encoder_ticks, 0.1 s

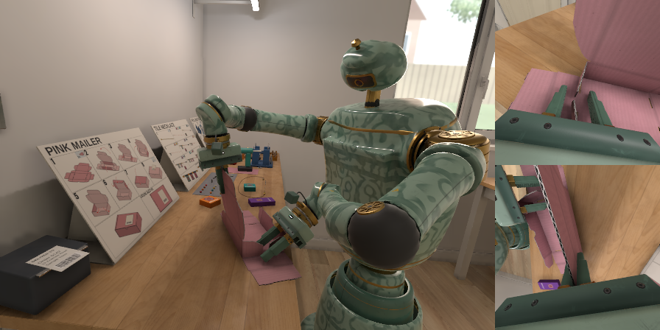R joints 111 15 -87 78 146 -123 15, 537 -50 137, -16 0 -99, 99 3 -16, 1. L joints 90 26 -109 136 61 -131 160, 465 87 18, 79 1 -61, 3 -100 2, 40. Torso joints 203. Base. Camera 684 625 377, -29 -93 -24, -96 29 5
3307,2217,1053,2935,3708,648,2222,1,3072,2347,804,3591,2746,562,3872,40,203,0,0,2048

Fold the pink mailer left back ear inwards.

3291,2216,1052,2937,3692,657,2217,0,3065,2352,811,3582,2732,578,3851,40,203,0,0,2048
